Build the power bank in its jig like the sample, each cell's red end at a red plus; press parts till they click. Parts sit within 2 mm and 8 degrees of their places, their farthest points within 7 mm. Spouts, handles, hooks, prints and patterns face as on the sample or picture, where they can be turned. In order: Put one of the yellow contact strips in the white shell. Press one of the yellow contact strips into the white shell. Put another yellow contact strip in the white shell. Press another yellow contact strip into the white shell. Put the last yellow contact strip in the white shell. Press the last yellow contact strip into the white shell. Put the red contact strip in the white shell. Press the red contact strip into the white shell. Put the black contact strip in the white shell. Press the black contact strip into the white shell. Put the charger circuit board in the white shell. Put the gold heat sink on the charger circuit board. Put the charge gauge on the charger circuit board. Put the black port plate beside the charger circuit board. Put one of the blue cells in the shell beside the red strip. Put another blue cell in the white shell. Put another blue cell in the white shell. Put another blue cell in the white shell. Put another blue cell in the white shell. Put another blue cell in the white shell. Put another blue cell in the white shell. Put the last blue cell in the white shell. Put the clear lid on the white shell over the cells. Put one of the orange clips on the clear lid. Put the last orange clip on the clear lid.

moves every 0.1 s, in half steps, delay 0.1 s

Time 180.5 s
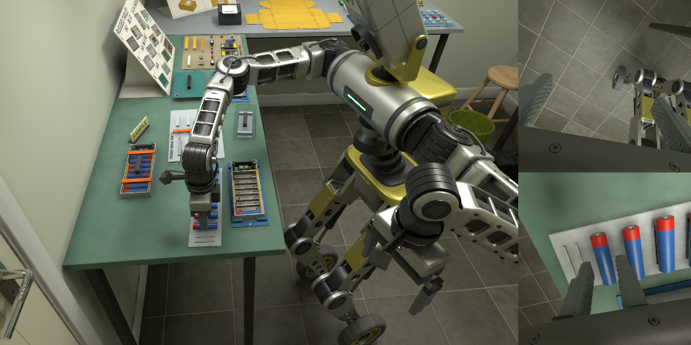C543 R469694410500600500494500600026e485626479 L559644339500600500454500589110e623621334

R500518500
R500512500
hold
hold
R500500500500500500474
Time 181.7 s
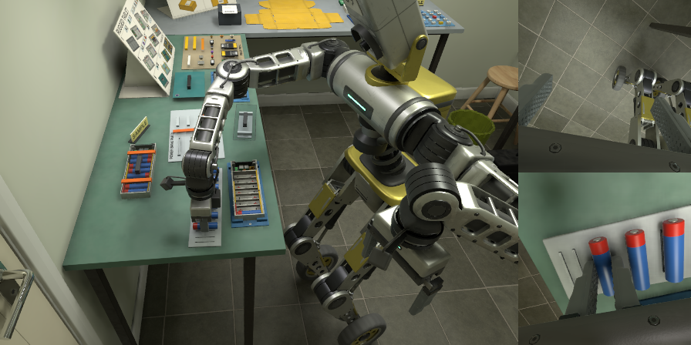C543 R469697410500600500494500600017e485627479 L559644339500600500454500589110e623621334

R502456502
R511444507496500500500e492464519
R538456523486498498500e481466556
R566478538476496497500
R585496548472494497500
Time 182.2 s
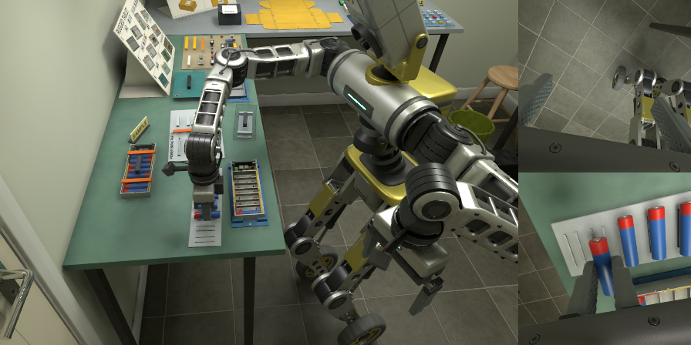C543 R473687412500600495493505600017e483620486 L559644339500600500454500589110e623621334

R594506554474494497500
R586516553480496496500
R567520542488498497500
R543514525494500497500
R517506510
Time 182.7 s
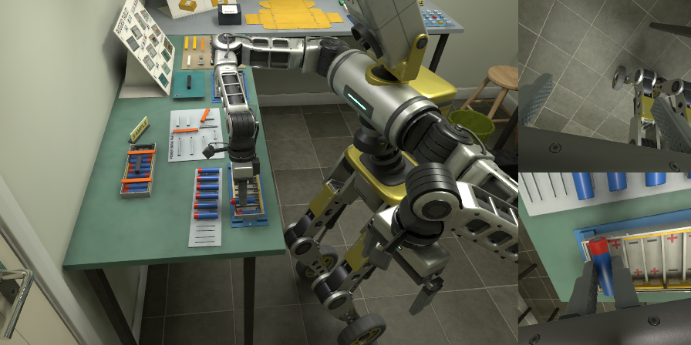C543 R496689426503597474490526596017e480622510 L559644339500600500454500589110e623621334

hold
hold
hold
R502504498500500502500
R500510498
